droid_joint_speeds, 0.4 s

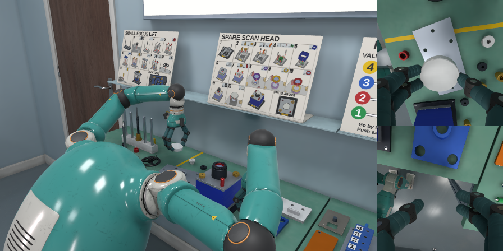R joints 131 140 -71 136 -60 104 -76, 266 -417 123, 1 0 -100, 26 -96 0, 48, tips 0 -33 145, 12 32 147, -12 32 146. L joints 139 56 -70 106 -66 100 74, 444 57 153, -1 -1 -100, 98 -17 -1, 50, tips 0 34 145, 12 -34 146, -12 -32 146. Torso joints 278. Base. Camera -379 -715 651, 71 61 -34, 65 -76 0

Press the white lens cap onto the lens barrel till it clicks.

[0.00, 0.00, 0.01, 0.00, 0.00, 0.00, 0.00, 0.62, 0.000, 0.000, 0.000, 0.000, 0.000, 0.000, 0.000, 0.000, 0.000, 0.29, -0.65, -0.06, -0.49, 0.07, -0.07, 0.62, 0.72, 0.000, 0.000, 0.000, 0.000, 0.000, 0.000, 0.000, 0.000, 0.000, -0.001, 0.000, 0.000, 0.000]
